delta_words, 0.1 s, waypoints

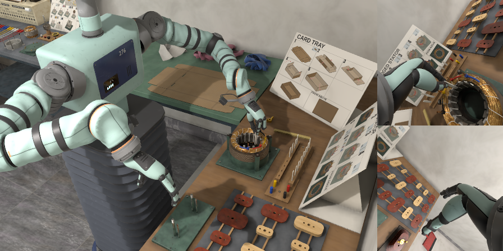R -113 600 541, 0 100 0, 85 0 -52, 81, tips 13 -10 103, 18 89 104, 3 90 105. L 187 815 997, 5 100 -4, -66 6 75, 0, tips 13 -32 105, 14 -44 106, 6 -37 60. Base. Camera 1765, -4 61 79, 100 7 0

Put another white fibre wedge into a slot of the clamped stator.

R right 0 tipaway 0t500500500 L down 2 cw 1t500497499i500502499m500500500 B500500500
